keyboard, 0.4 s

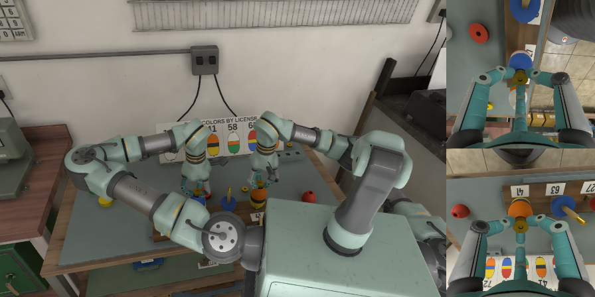R 150 699 670, 1 100 0, -93 1 36, 21, tips 0 -19 145, 17 10 145, -16 9 145. L -64 700 625, 0 100 0, 72 0 -69, 21, tips 0 18 146, 16 -10 146, -16 -9 145. Base. Camera 890, 2 63 77, 100 -3 0

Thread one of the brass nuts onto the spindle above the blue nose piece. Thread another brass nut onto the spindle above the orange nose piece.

R> d1 f1 q27 z9 thumb 0 -11 2 index 11 6 3 middle -12 7 4 L> e43 x15
